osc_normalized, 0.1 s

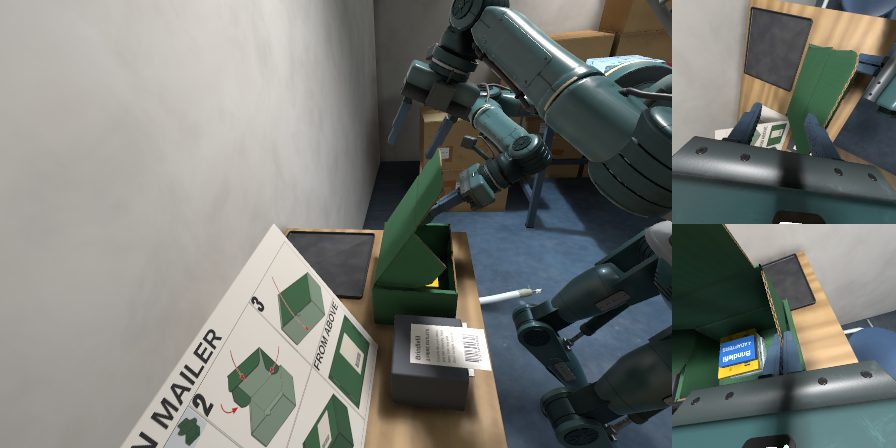R 490 3 940, 80 -7 -60, -12 -99 -4, 2. L 546 97 1126, 43 -4 -90, -90 2 -43, 60. Base. Camera 571 696 1334, 18 -84 -52, -98 -14 -11

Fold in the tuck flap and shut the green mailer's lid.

[0.000, 0.000, 0.000, 0.000, 0.000, 0.000, 1.00, -0.038, -0.004, -0.051, 0.015, 0.008, -0.018, -0.09, 0.000, 0.000, 0.000]
